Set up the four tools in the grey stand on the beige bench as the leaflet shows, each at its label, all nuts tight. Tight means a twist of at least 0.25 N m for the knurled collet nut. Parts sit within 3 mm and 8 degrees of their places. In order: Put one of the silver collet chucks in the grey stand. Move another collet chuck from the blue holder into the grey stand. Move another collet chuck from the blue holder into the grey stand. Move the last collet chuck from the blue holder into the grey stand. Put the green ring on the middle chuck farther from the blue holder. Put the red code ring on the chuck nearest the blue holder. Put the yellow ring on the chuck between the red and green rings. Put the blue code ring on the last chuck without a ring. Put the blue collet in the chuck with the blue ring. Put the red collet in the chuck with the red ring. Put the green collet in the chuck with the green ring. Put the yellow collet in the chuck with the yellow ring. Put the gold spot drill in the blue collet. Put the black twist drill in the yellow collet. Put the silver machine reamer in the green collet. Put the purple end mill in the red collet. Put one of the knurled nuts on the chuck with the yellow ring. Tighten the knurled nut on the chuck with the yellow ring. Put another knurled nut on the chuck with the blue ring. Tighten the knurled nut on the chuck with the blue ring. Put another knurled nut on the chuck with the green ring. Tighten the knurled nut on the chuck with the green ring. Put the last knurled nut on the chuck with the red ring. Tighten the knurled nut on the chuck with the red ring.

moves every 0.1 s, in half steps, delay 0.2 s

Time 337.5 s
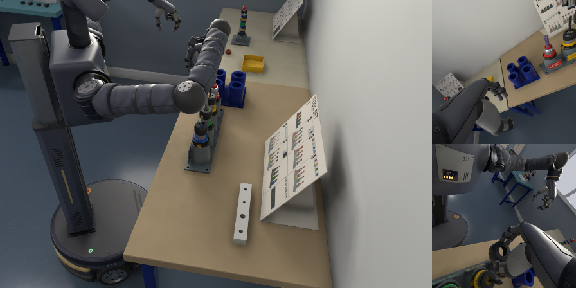C541 R503668556500600500434500575042t516518624i524575625m506575625r489543556l478542551e499642472 L464663638500600500400500495046t515484624i524423625m506422625r490460566l479461559e374646673

R554506564501488497500e502500600
R542536550499490498500t501524495e499514577
R527554526e503526537
R511554508e506528503
R502534499502500499500e505518493
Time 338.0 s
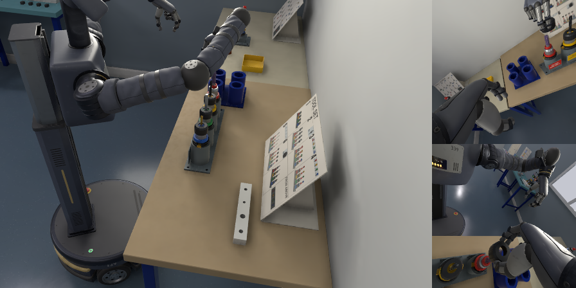C541 R517670573500600499426500567042t516517624i524574625m506575625r489543556l478542551e500644495 L464664638500600500400500495046t515484624i524423625m506422625r490460566l479461559e374646673

Re502506495
hold
hold
R500506500
R502514499
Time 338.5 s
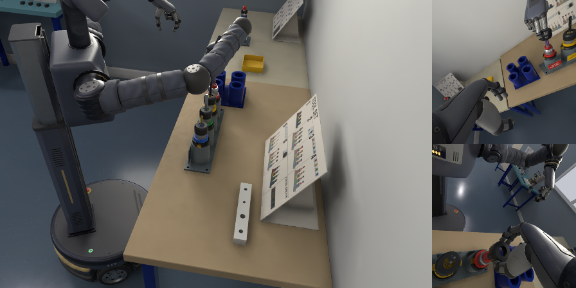C541 R518676574500600500426500567042t516517624i524574625m506575625r489543556l478542551e501646494 L464663638500600500400500495046t515484624i524423625m506422625r490460566l479461559e374646673

R502524499
R500534500
R497542499
R499548498e505518493
R500550500
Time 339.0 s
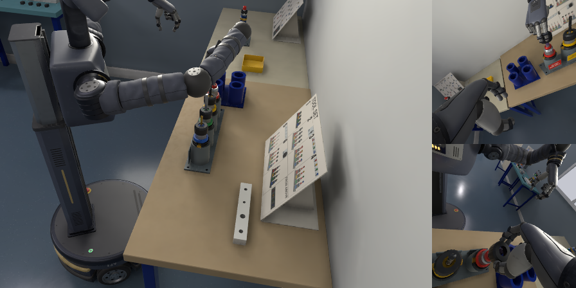C541 R518682574500600500426500567042t516517624i524574625m506575625r489543556l478542551e502650493 L464663638500600500400500495046t515484624i524423625m506422625r490460566l479461559e374646673

R500548500
R500536500
R499520498
R499506498
R500504500
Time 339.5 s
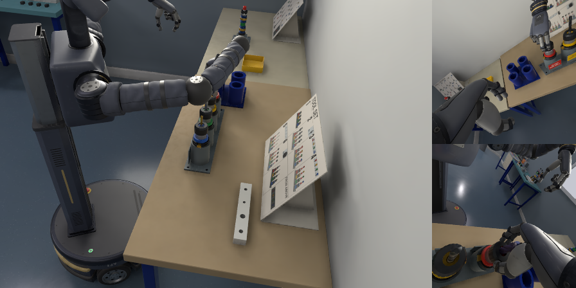C541 R518694574500600500426500567042t516517624i524574625m506575625r489543556l478542551e503655491 L464663638500600500400500495046t515484624i524423625m506422625r490460566l479461559e375646673

hold
hold
R500504500500514500500
R500504500500534500500
R500504500500564500500e499484437
R502504499500590500500
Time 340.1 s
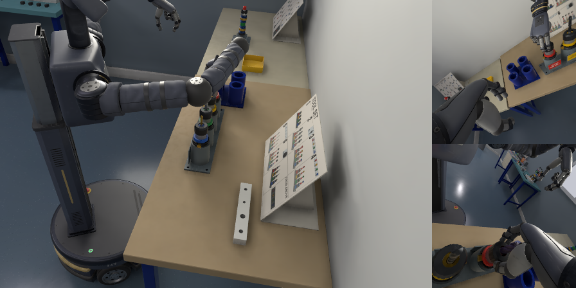C541 R518694574500600500431500573042t515517624i524574625m506574625r489543556l478542551e503655488 L464663638500600500400500495046t515484624i524423625m506422625r490460566l479461559e375646673

R502504499500596500500e488458430
R500504500501592502500e480436449
R500504500501586502500
R500504500500580500500e475422491
R500504500500576500500
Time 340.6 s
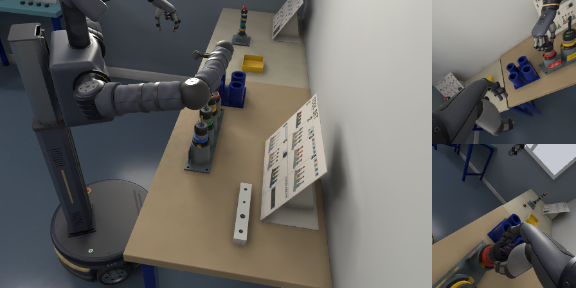C541 R518694574500600500504500600042t515517624i524574625m506575625r489543556l478542551e499641473 L464663637500600500400500495046t515484624i524423625m506422625r490460566l479461559e375646673

R499504498500576500500
R499504498500576500500
R500504500500580500500e492474540
R500504500499592498500
R500504500499600498500
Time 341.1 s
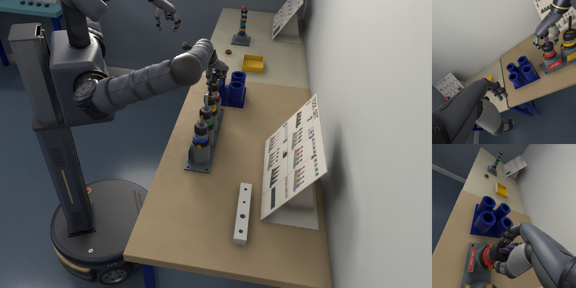C541 R518695574500600500569500572042t514518624i524574625m506575625r489543556l478542551e494626479 L464663638500600500400500495046t515484624i524423625m506422625r490460566l479461559e375646673

R500504500497604499500
R500504500498604501500
R499504498498604501500e479494599
R499504498497604499500t505524495m500489497
R498504501497602499500
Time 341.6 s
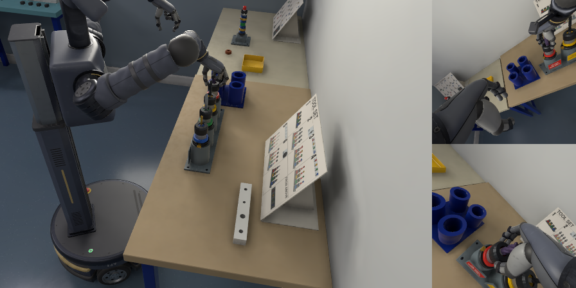C541 R518695574499600501599501487042t514517624i524574625m506575625r489543556l478542551e490621502 L464663638500600500400500495046t515484624i524423625m506422625r490460566l479461559e375646673

R498504501500602500500e505558574
R499504503500602500500e521592559
R500504500498604501500
R499506498498604501500e480532569
R498506501498594501500e460500566
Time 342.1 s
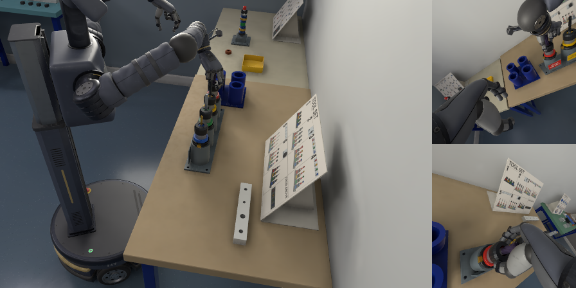C541 R518695574500600501546501411042t515518624i524574625m506575625r489543556l478542551e491636520 L464663637500600500400500495046t515484624i524423625m506422625r490460566l479461559e374646673

R498504501498574501500e462496556
R500504500500550500500e475500538
R501502502500526500500
hold
hold
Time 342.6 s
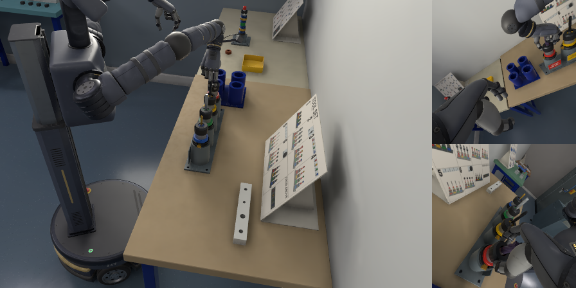C541 R518695574500600500480500402042t516518624i524574625m506575625r489543556l478542551e483636532 L464663638500600500400500495046t515484624i524423625m506422625r490460566l479461559e374646673

R500504500500496500500t502520496i498489498m500490498
R500504500500490500500t501509499i499496499m500496499
R500504500501486502500t500499500i500501500m500501500
R500504500501480502500t500498500i500502500m500502500e508496489
R500504500498462501500t499497500i500503500m500503500e516500478
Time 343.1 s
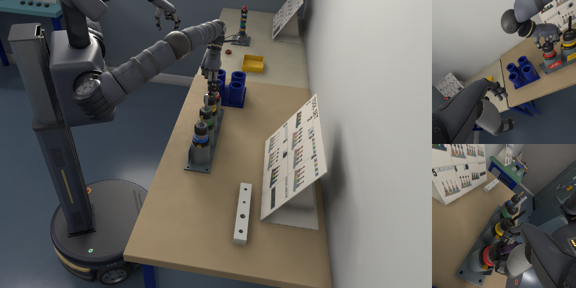C541 R518695574500600500485500401044t516517625i524576625m506576625r489543556l478542551e483635531 L464663638500600500400500495046t515484624i524423625m506422625r490460566l479461559e375646673

R500504500498442501500t499497500i500504500m500504500e523498466
R498502501500422500500t499494500i500505500m500505500r500499504l500499502e533502447
R498498501500406500500t500496500l501498505e543514430
R500496500502398499500t500498500r500498507l500499504e530490428
R502498499502398499500i500501500
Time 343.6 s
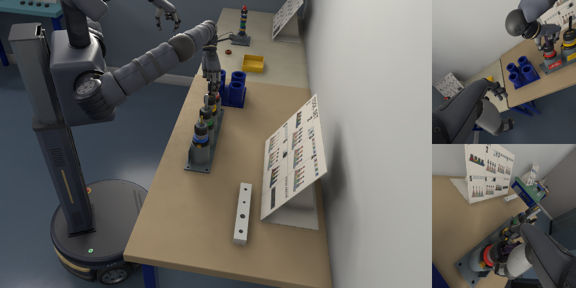C541 R518696574500600499535500406055t515511625i524581625m506581625r490542558l478541552e491636520 L464663638500600500400500495046t515484624i524423625m506422625r490460566l479461559e374646673

R499498498500398500500r500501503l500500502
R497500499500398500500r500500502
R500500500500398500500r500500502
R502500499501398502500l501500502
R499500498501398502500e514514405
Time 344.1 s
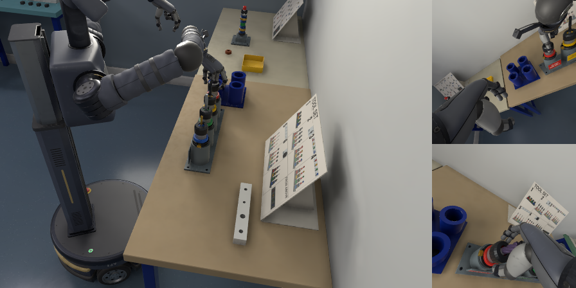C541 R518695574500600500597500477057t515510625i524582625m506582625r490541564l478540557e496632498 L464663638500600500400500495046t515484624i524423625m506422625r490460566l479461559e374646673

R499502498500400500500r500499501
R499502498500402500500l500499501
R502502499501406502500e507536431
R504502498501412502500
R502500499501416502500
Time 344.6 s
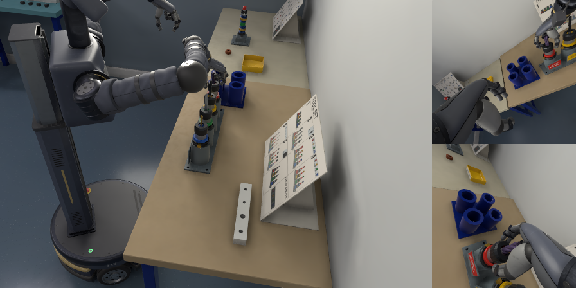C541 R518695574501600499575500566057t515510625i524582625m506582625r490540566l478539559e499639475 L464663638500600500400500495046t515484624i524423625m506422625r490460566l479461559e374646673

R501500502501418502500
R503500501501418502500e515574503
R503502501501418502500e517600520
R502504499501412502500e515590546
R501504497500404500500
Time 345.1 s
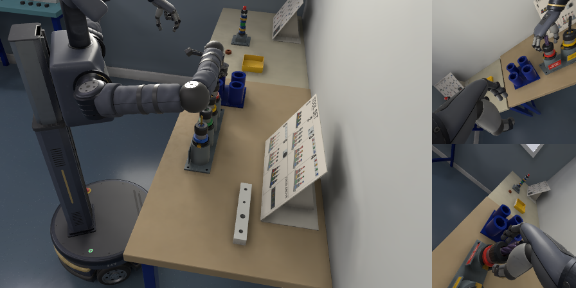C541 R518695574500600499505500600057t515510625i524582625m506582625r490540566l478539559e502657474 L464663638500600500400500495046t515484624i524423625m506422625r490460566l479461559e374646673

R498500501500414500500
R498498501500436500500
R498500501500464500500
hold
hold
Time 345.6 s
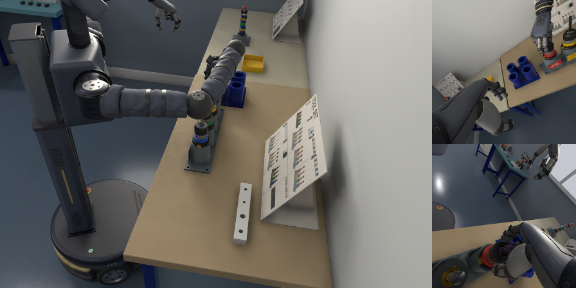C541 R518695574500600501438499578057t515510625i524582625m506582625r490540566l478539559e504664488 L464663638500600500400500495046t515484624i524423625m506422625r490460566l479461559e374646673

hold
hold
hold
hold
R500500500
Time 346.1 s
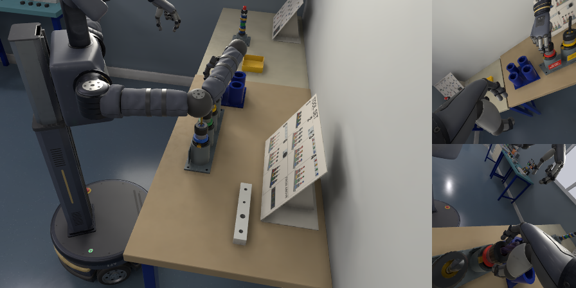C541 R518695574500600500436500577057t515510625i524582625m506582625r490540566l478539559e504664488 L464663638500600500400500495046t515484624i524423625m506422625r490460566l479461559e374646673

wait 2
R500500500500502500500t500505500i500495500m501495500
R500500500500504500500
R500500500500508500500t500505500i500495500m500495500
R500500500500510500500t500504500i500495500m500495500
R499500498500512500500t500499500m500495500
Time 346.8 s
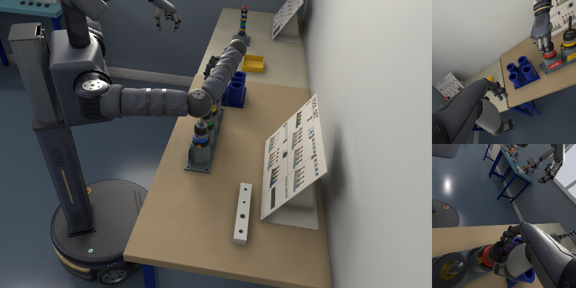C541 R518695574500600500439500579048t515514625i524578625m507577625r490540566l478539559e504664488 L464663638500600500400500495046t515484624i524423625m506422625r490460566l479461559e374646673

R499500498500516500500i500496500m500495500
R500500500500534500500t500505499i500499500m500499499l501500500
R502500499500554500500t501515498i499495499m500495498r500501498l501501498e497490452
R501500497500574500500t502523496i499491498m499492497r500500497
R499500498499586498500t503523495i498489498m499490497l501500497
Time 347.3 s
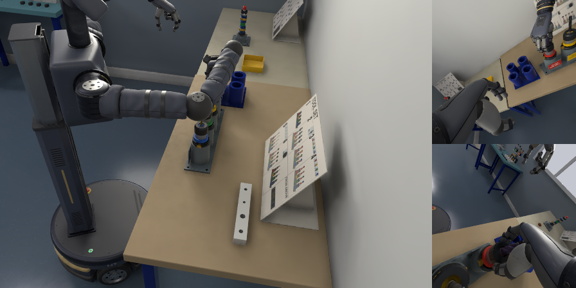C541 R518696574500600500470500595043t514516624i524575625m507575625r490540565l479539558e503664481 L464663638500600500400500495046t515484624i524423625m506422625r490460566l479461559e374646673

R497498499500590500500t503523496i498487498m500488497r500500497l501500498
R498498501500590500500m500488497r500500497l501500498e492454472
R498500501500590500500l500500498e497470499
R497500499500592500500t503523495r500500497l500500498
R498500501500596500500
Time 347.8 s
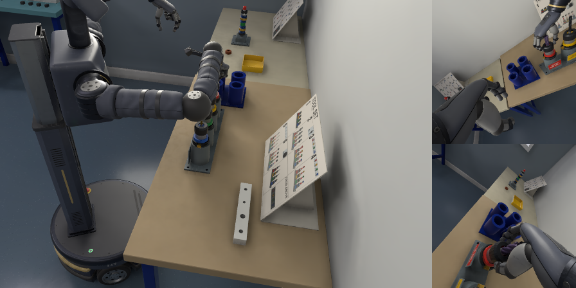C541 R518696574500600500544500590042t514517624i524574625m506574625r490540561l479540555e502655472 L464663638500600500400500495046t515484624i524423625m506422625r490460566l479461559e374646673

R498500501499600498500r500501497l500501498
R498498501497602499500
R498498501498604501500e495470590
R498498501497604499500t504522495r500501498l500501498
R496500502497604499500e484472599
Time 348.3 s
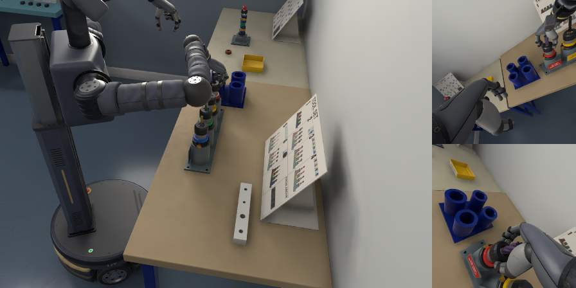C541 R518696574499600501598501518042t514517624i524574625m506574625r490541558l478541552e502648488 L464663638500600500400500495046t515484624i524423625m506422625r490460566l479461559e375646673

R496500502498604501500e469444597
R496500502498604501500r500502499e456428597
R498498501498604501500e458456592
R497498504498604501500 L499500503
R499498503498604501500e472514576 L502500499
